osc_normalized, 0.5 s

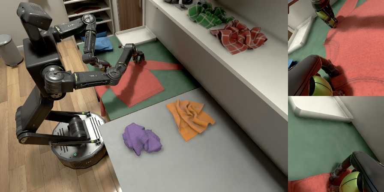R 623 72 816, 0 0 -100, 83 56 0, 18, tips 15 31 125, 21 47 124, 4 80 126, -12 47 122, -28 90 109. L 359 43 816, 0 0 -100, -93 -37 0, 36, tips 15 -27 125, 21 -76 126, 4 -81 126, -12 -47 122, -28 -90 109. Base. Camera 151 -1047 1803, 28 59 -76, 90 -43 0

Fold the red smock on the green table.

[0.000, 0.000, 0.000, 0.000, 0.000, 0.000, 0.99, 0.000, 0.032, -0.002, 0.001, 0.015, 0.007, 0.000, 0.000, 0.000, 0.000, 0.000, 0.000, 0.000, 0.000, 0.000, 0.003, 0.001, 0.001, 0.000, 0.000, 0.000, 1.00, 0.031, -0.241, -0.126, -0.007, 0.143, -0.040, 0.003, 0.072, -0.021, 0.000, -0.151, 0.000, 0.001, 0.031, 0.005, 0.000, 0.000, 0.000]
